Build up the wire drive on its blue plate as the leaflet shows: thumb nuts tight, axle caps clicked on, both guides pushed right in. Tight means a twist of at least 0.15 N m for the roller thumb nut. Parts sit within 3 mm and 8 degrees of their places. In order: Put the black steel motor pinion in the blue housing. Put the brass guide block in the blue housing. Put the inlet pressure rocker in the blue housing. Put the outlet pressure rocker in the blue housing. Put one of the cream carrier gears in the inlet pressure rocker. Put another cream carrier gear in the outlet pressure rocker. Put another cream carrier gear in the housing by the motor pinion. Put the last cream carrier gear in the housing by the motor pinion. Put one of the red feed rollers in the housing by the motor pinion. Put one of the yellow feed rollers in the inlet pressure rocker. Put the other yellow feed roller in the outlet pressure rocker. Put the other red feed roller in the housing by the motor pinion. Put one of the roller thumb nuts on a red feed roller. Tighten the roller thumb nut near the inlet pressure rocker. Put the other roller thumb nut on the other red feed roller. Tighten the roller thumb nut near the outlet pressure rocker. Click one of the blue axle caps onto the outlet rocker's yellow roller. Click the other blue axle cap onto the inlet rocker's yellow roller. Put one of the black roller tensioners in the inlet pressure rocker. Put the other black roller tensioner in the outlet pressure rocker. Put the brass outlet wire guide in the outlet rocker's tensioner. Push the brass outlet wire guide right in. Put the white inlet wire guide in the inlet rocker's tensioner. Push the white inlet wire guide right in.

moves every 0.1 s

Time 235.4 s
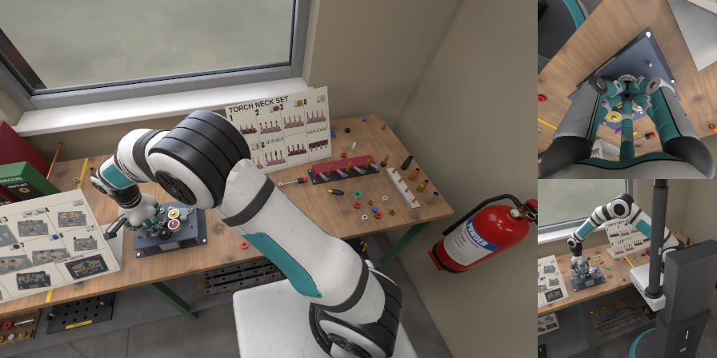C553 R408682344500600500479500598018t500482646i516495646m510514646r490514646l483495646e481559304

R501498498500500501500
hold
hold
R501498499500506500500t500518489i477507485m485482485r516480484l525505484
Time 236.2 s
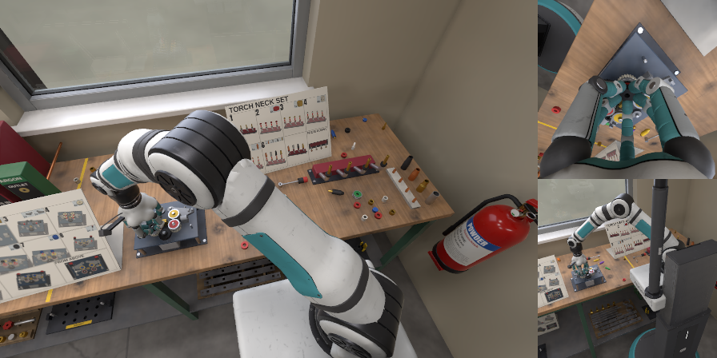C553 R408682344500600500499500600018t500483646i516495646m510513646r490514646l484495646e481559304

R501498499500516501500
R501498499500516501500
R501498499500516500500
R501498499500516500500
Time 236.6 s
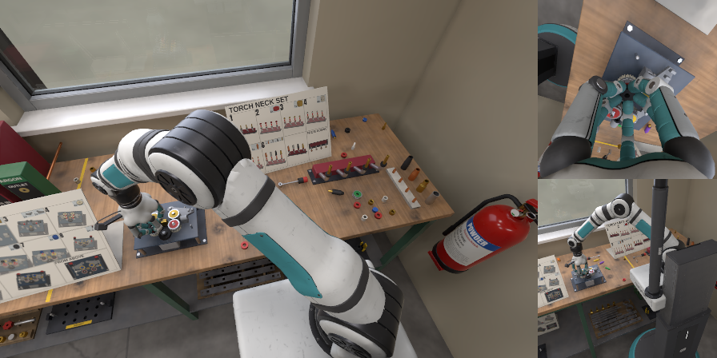C553 R408682344500600500526500596018t500483646i515494646m511513646r491514646l483496646e481559304

R501498498500516500500m481480481r517476480l529503480
R501498499500516500500
R501498499500516500500i474511481m479481481r515475480l530502480
R501498499500516501500
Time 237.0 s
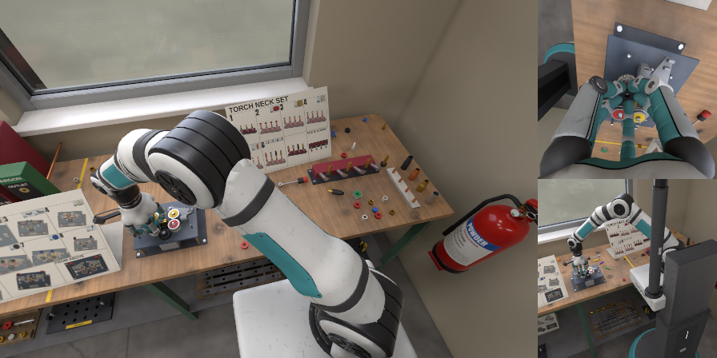C553 R408682344500600500549500587018t500483646i515493646m512512646r492515646l483497646e481559304

R501498499500516501500i474512481m478481481r514474480l530500480
R501498499500516500500
R500498499500516500500i474514481m477482481r513474480l530499480
R500498499500512500500
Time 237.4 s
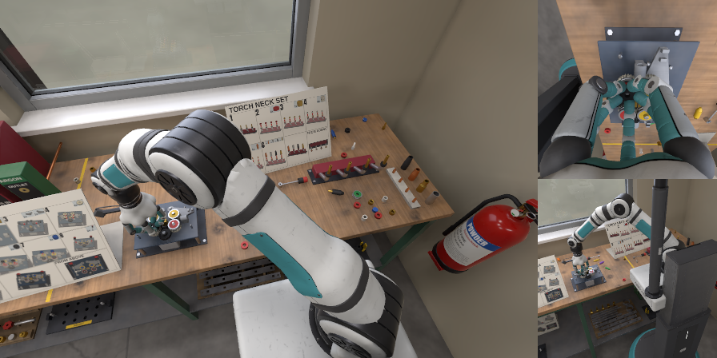C553 R408682344500600500568500573018t500483646i515492646m512512646r493515646l483497646e481559304

R500498499500508500500i475515480r512473480l530497480
R500498499500506500500
R501498499500506500500i475516480r511473480l531496480
R501498499500506501500
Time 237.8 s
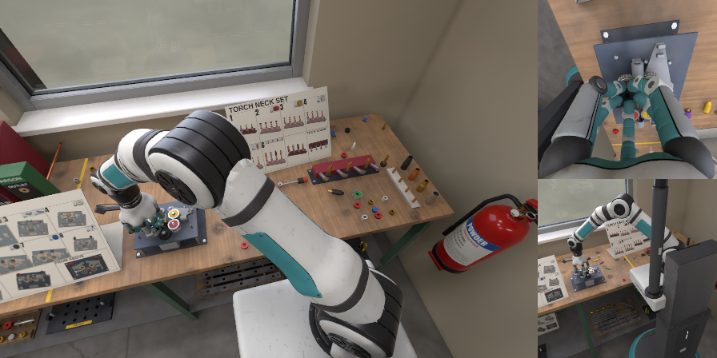C553 R408682344500600500575500566018t500483646i515492646m511513646r493515646l483497646e481559304

R500498499500507501500
R500498499500511500500i475518480m477482481r510472481l531495480
R500498499501514500500
R501498499501512500500i476519480r508471481l531494480
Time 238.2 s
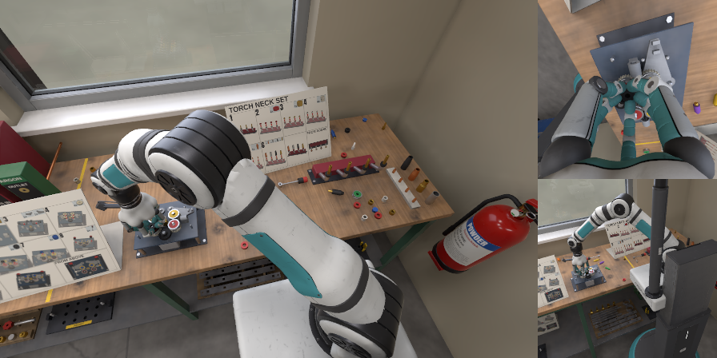C553 R408682344500600500582500557018t500483646i515492646m512512646r494516646l485494646e481559304

R501498499500509500500i477520480r507469479l528503480
R502498499499507500500i478520481m476482480l523511483
R502498499500506500500r507467479l522513483
R502498498500507500500t501519488i480521482m476481480r506467478l523513483
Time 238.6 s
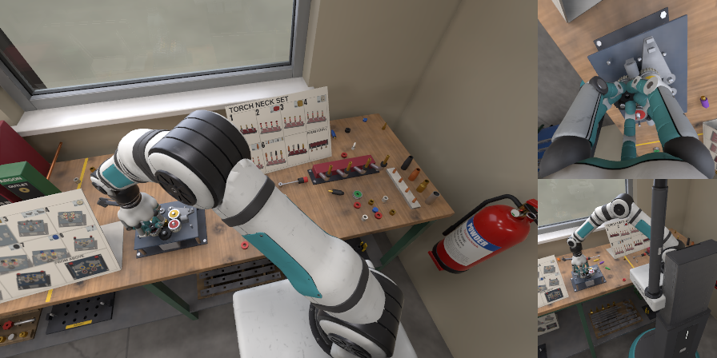C553 R408682344500600500589500546018t500485645i513492645m512512646r494518646l488488644e481559304

R503498498500507500500t501518489r505466478l523514483
R503498499500506500500
R503498498500506500500t501517489i481521482r504464477l523515481
R503498498500507500500
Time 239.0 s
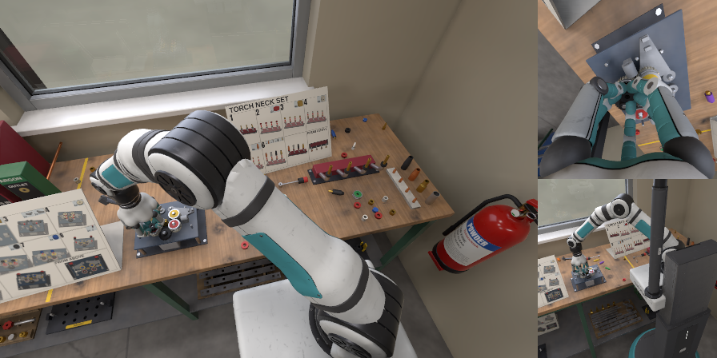C553 R408682344500600500592500540018t500485645i513493645m512512646r494518647l487489645e481559304

R503498498500507500500t501517490i481521483r503463477l523516482
R502499499500498500500t501517490i481517484
Rt501516490i481516484m476483480l524517481
Rt501516490i481515485r503463476
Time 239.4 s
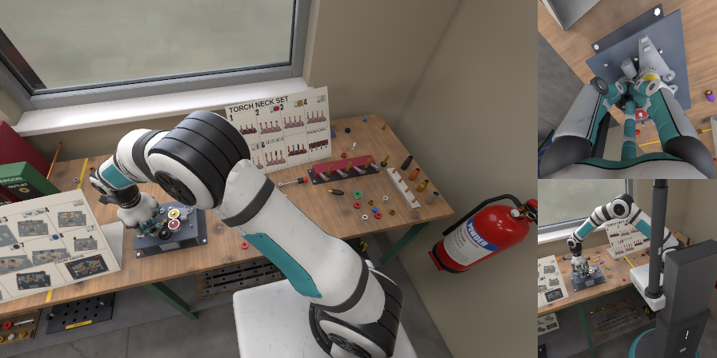C553 R408681344500600501592500539017t500485645i514498645m511512646r494518647l486490646e481559304

R502499498t501516490i481514485l523519481
Rt502516490i481513485
R501499499500500500500t502516490l523520481
Rt502515491i482512486m476482480l523521481
R502499499t502515491r504462476
Rt502515491l523522481
R501499499500500500500t502515491i483511487m476482479l523523480
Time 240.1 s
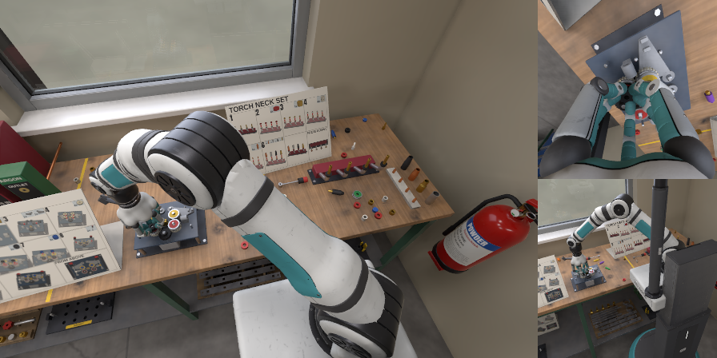C553 R407681345500600500592500539018t500486645i513498645m511512646r493519647l485491646e481559304

Rt502514491r505462476
Rt502514492l522524480
Rt502514492i484510488
Rt501510494i487507492m484483486r507469482l520517485
Rt500504498i496503497m493495496r503489495l507506496
Rt500499500i501500500m500501500r499500500l501500500
Rr499500500l499500500
Rt500499500
Ri500500499m499500499r499499499l499501499
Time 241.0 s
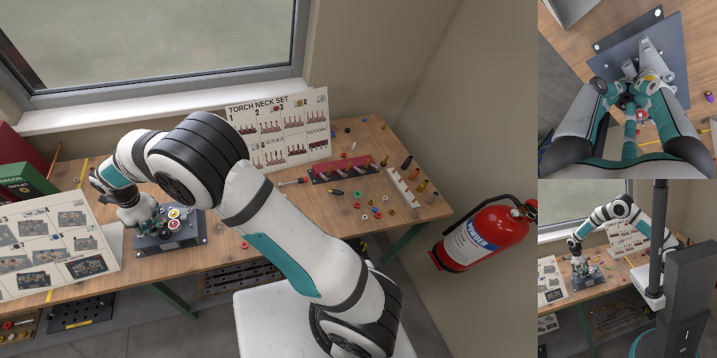C553 R407681345500600500592500539022t500484646i515497645m512514647r493522648l483490646e480559305

Rt500497499i503500499m501502499r497501499l497500499
Rt500496499i504499499m501504499r496502499l496500499
Rt500497500m501504499r496502500l495500500
Ri503499501m501502501r498501501l498500501
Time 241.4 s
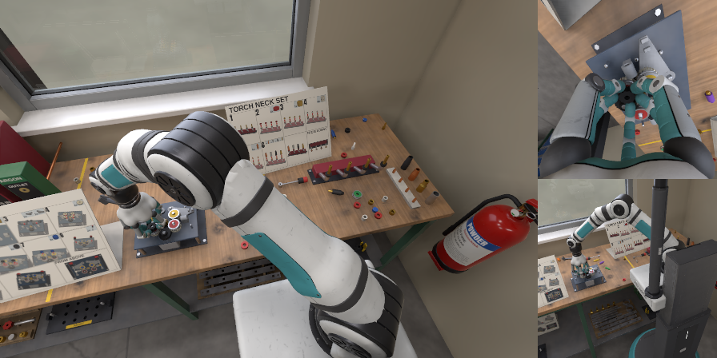C553 R407682345500600500592500539029t500480645i518497644m513517645r489523647l479490646e480559304

Rt500498501i503498502r498498501l499501501
Rt500497501i502497502r498496500l500502501
Ri502497501m500501500
hold
Rl500501500
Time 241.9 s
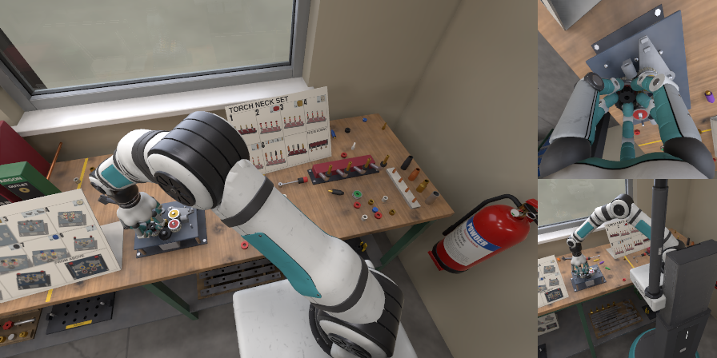C553 R407682345500600500592500539030t500478646i521494646m514518646r487520647l478492647e480559304

R501497499
R502487499500501500500
R505477501t500498500i502499500m501501500r499500499l498500500
R514477513500501501500
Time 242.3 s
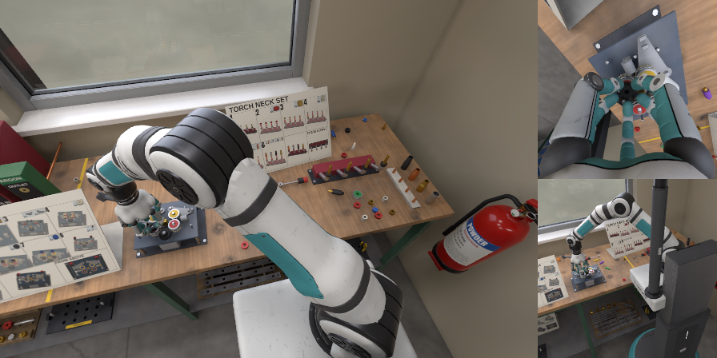C553 R408677345500600500592500539031t500477646i522493646m514519646r487520647l478493647e483557304

R524484526500502500500t500498500m501501500
R530493535500503500500
R532500538500503500500
R532504539500503500500
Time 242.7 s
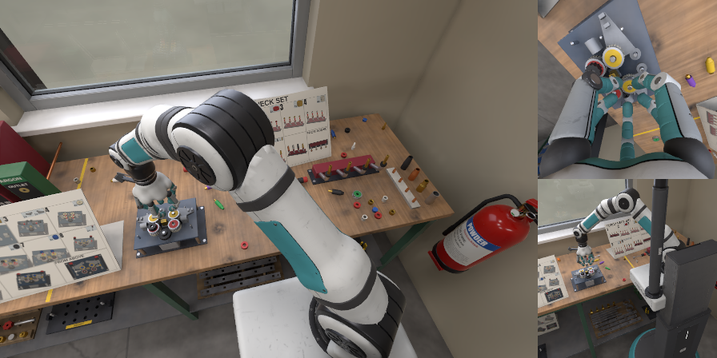C553 R419673359500600500594500535033t500475646i523492646m515520646r486520646l477492647e489554309

R532505538500503500500
R532506537500503500500
R533506537
R533506538501502499500
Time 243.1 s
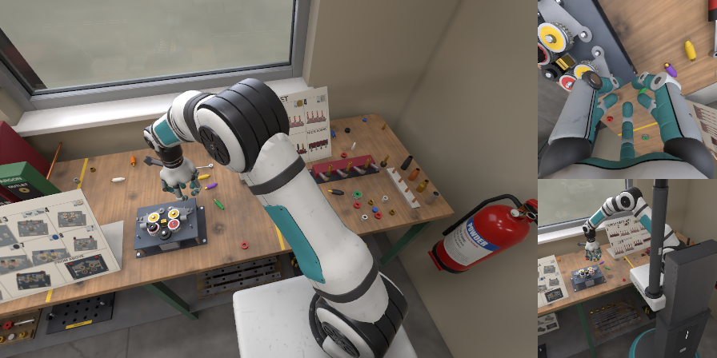C553 R433676376499600499595501531033t500475646i523492646m515520646r486520646l477492647e494555317

R532506538501503499500
R532506538500503500500
R532506537500503500500
R529506534501503500500
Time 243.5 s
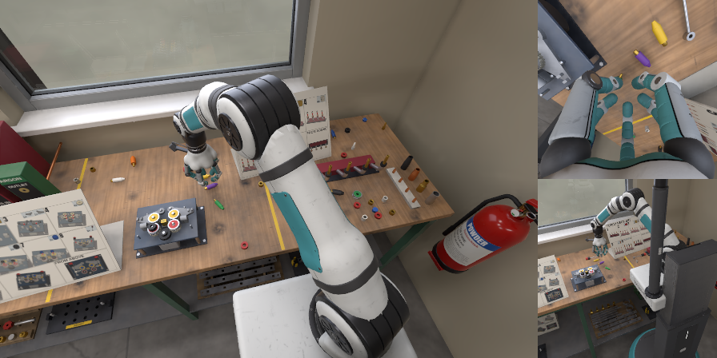C553 R447680393500600499596500527033t500475646i523492646m515520646r486520646l477492647e499559326

R524505528501502500500
R514502515
R505500504
hold
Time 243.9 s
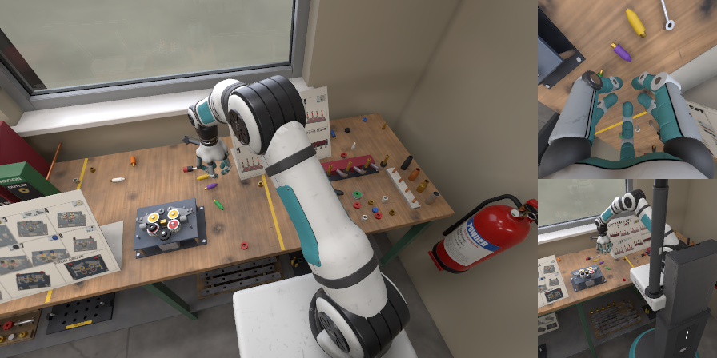C553 R454681401500600500597500525033t500475646i523492646m515520646r486520646l477492647e501562330

hold
hold
B500495500
B501486500
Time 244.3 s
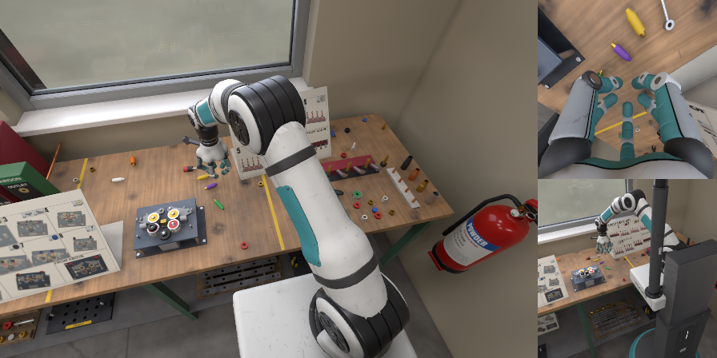C553 R454681401500600500597500525033t500475646i523492646m515520646r486520646l477492647e502562330

B501476500
R504498500 B501467499
B502458499
B503451499
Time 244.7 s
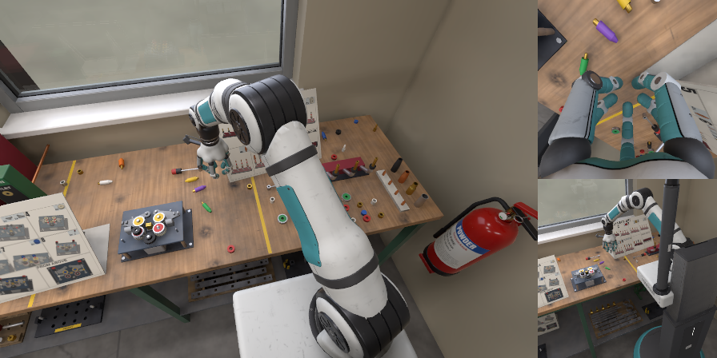C553 R455681401500600500597500525033t500475646i523492646m515520646r486520646l477492647e502562330

B503445499
B503440499
B503436500
B503434499
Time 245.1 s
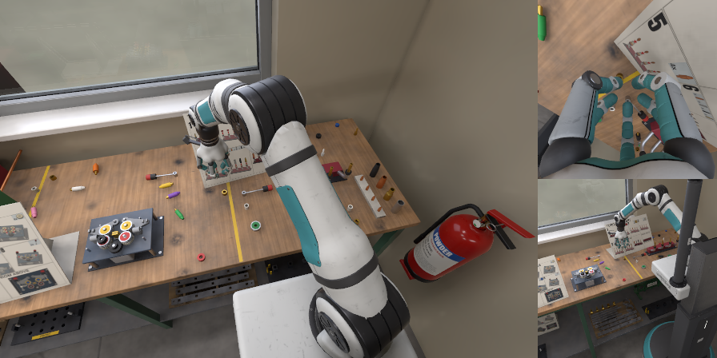C553 R454681401500600500597500525033t500475646i523492646m515520646r486520646l477492647e501562330

B503433499
B503434499
B503436499
B502440499
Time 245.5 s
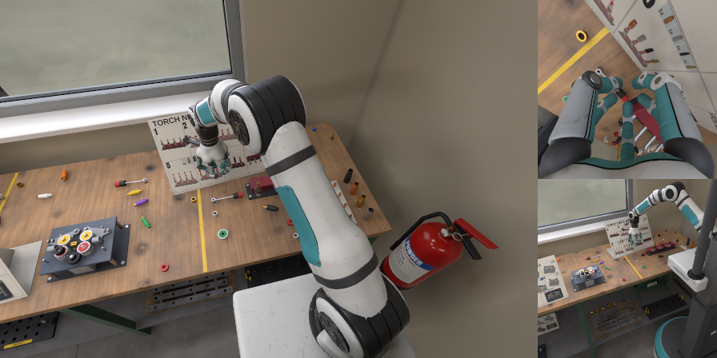C553 R454681401500600500597500525033t500475646i523492646m515520646r486520646l477492647e501562330

B502445499
B502451499
B502458499
B502467500
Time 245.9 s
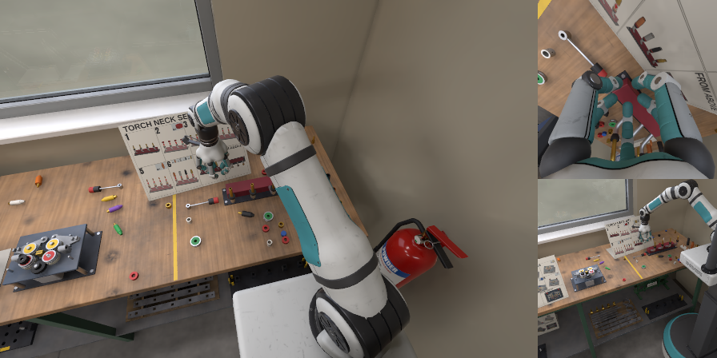C553 R453681401500600500597500525033t500475646i523492646m515520646r486520646l477492647e502562330

B501476500
B501485500
hold
hold
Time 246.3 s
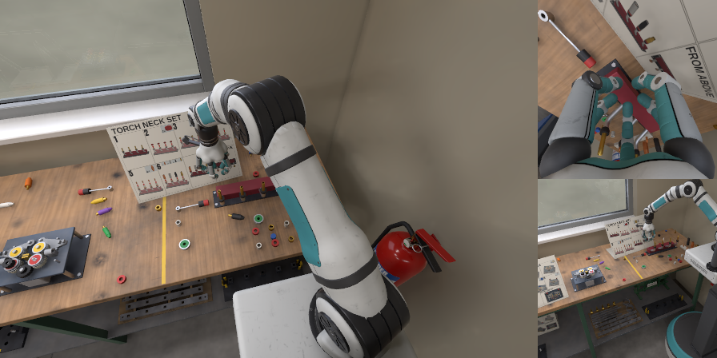C553 R453681401500600500597500525033t500475646i523492646m515520646r486520646l477492647e500562330

hold
hold
hold
hold
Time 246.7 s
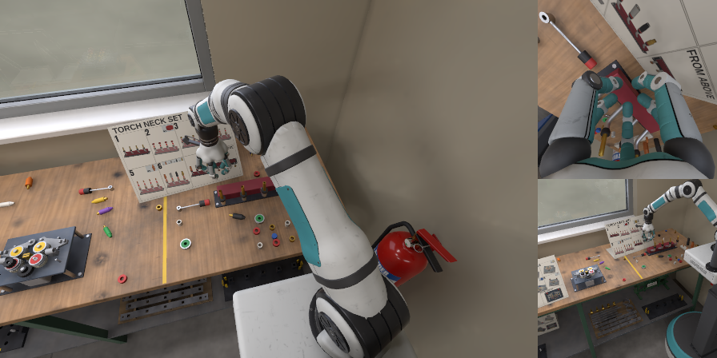C553 R454681401500600500597500525033t500475646i523492646m515520646r486520646l477492647e501562330

hold
hold
R514498503501501500500
R528498508501502500500
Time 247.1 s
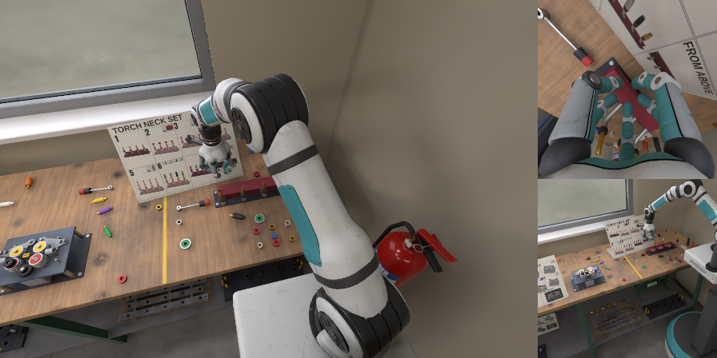C553 R456681402500600501597500525033t500475646i523492646m515520646r486520646l477492647e502561330

R540498513501503500500
R546499517502504500500
R547500523502504499500
R544501528502504499500
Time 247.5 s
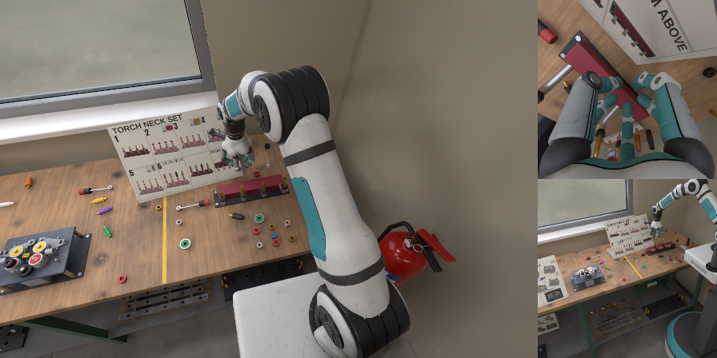C553 R474681409501600503598499520033t500475646i523492646m515520646r486520646l476492647e510559333

R538502536502505499500
R532503541502505499500
R526504545502504500500
R523505548503504500500
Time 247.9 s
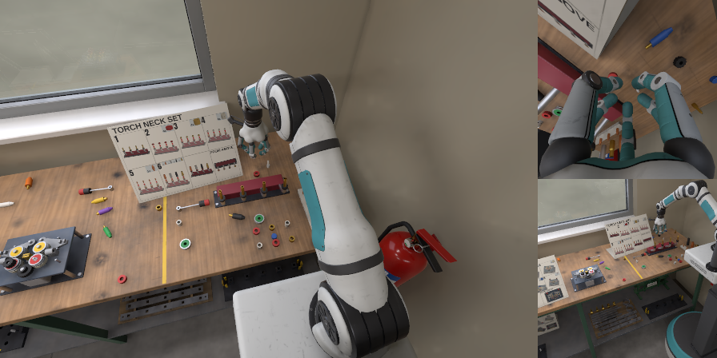C553 R489683427501600505599498513033t500475646i523492646m515520646r486520646l476492647e516567341

R520506549503504500500
R517508547503504500500
R516510543502504499500
R514512539502504499500
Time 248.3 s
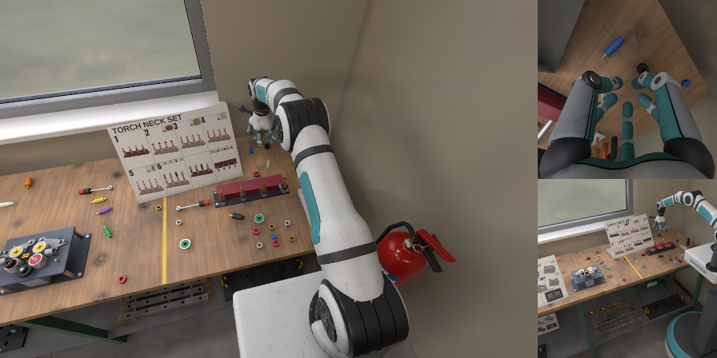C553 R497688451503600508600497505033t500475646i523492646m515520646r486520646l476492647e519586352

R511515530503503500500
R507518519502502500500
R504514510502502500500
hold
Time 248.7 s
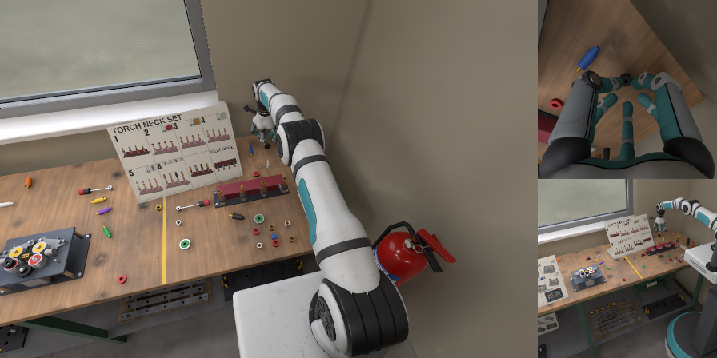C553 R500695458503599510600496502033t500475646i523492646m515520646r486520646l476492647e520603356

hold
hold
hold
R502508499499505502500
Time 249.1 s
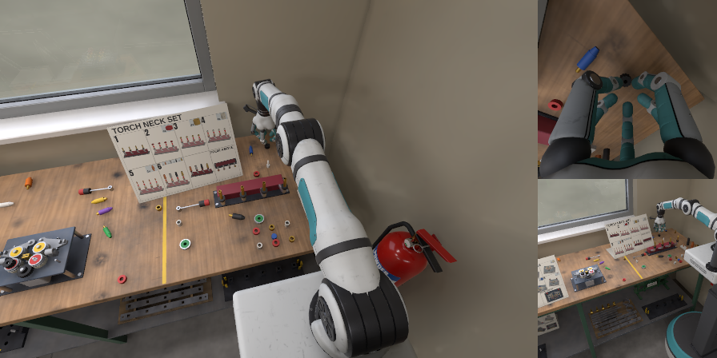C553 R500695459503599510600497501033t500475646i523492646m515520646r486520646l476492647e520603356

R502516499498510503500
R503521500497512504500
R502521500497512504500
R502519499498508503500
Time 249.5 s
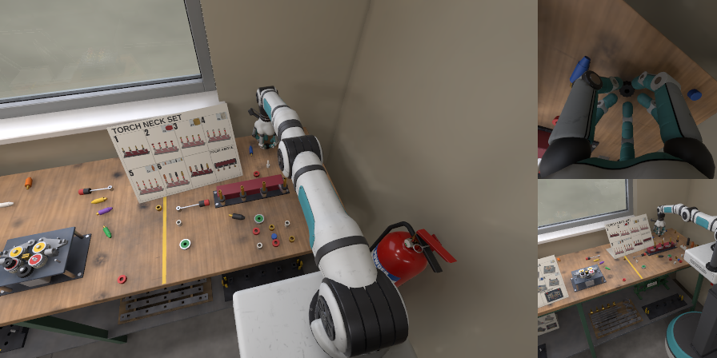C553 R500704459499600505599502484033t500475646i523492646m515520646r486520646l476492647e521617358

R501514498499504501500
R501507498
Re501503499
Re500494500
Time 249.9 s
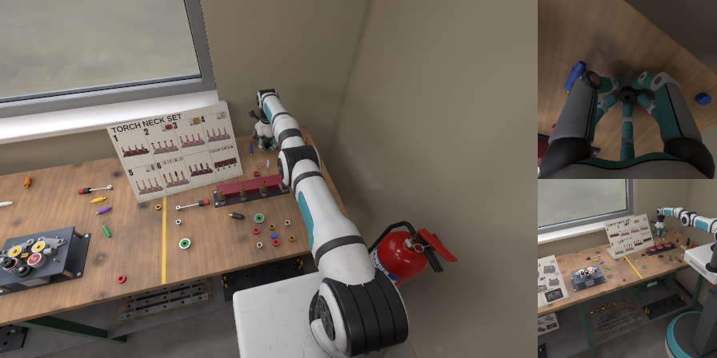C553 R500706459499600505598502481033t500475646i523492646m515520646r486520646l477493646e521624357

Rt500501500i499500500m499499500r500499500l501500500e500500499
Rt500504500i496501500m497497500r502497500l504501500e501502499
Rt500504500e501502499
Rt500504500i496502500m497496500r502497500l504502500e501502499
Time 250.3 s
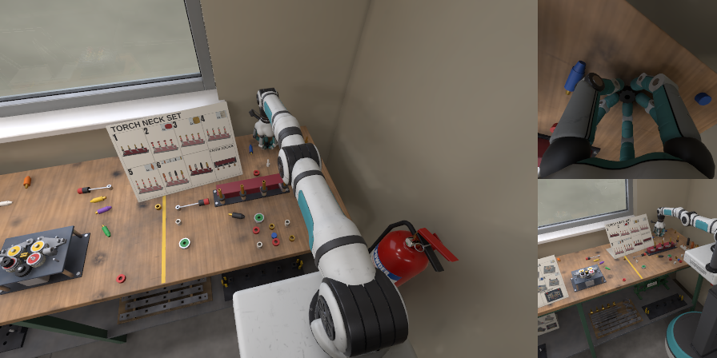C553 R500705459499600505598502481027t500479646i520493646m513517646r487518646l480493646e521624357

Rt500504500i496502500m497496500r502496500l504502500e501502499
Rt500504500i496502500m497496500r502496500l505502500e501502499
Rt500504500i495501500m497496500r503496500l505501500e501502499
Rt500501500i498500499m498497499r502498499l503501499e501502499
Rt500504498i493502496m495493496r504494496l507502496e501502499
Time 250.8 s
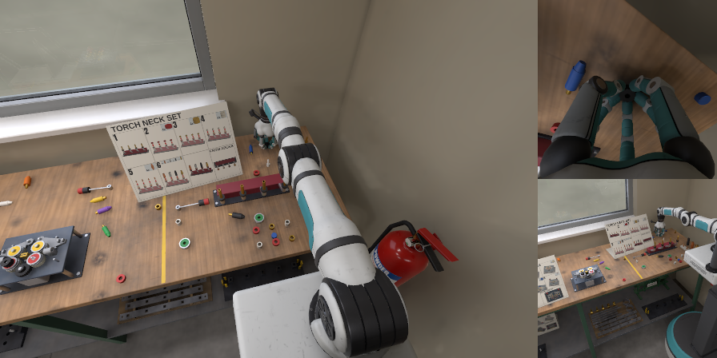C553 R500705459499600505598502481022t500482647i518494647m511515648r489516647l482494648e521624358

Rt500507495i489504493m493490492r507491493l511504493e501502499
Rt500508495i488504493m492490492r507490493l512504492e501502499
Rr506491494l512504493e501502499
Rm493491494e501502499
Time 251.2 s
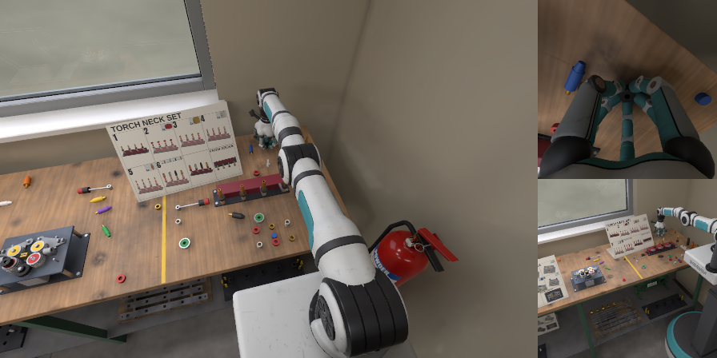C553 R500705459499600505598502481019t500482646i517495646m510514646r490515646l483494646e521624357

Re501502499
Ri489503494l511505494e501502499
Re501502499
Re501502499
Re501502499
Re501502499
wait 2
R502486498
R501473497500499500500
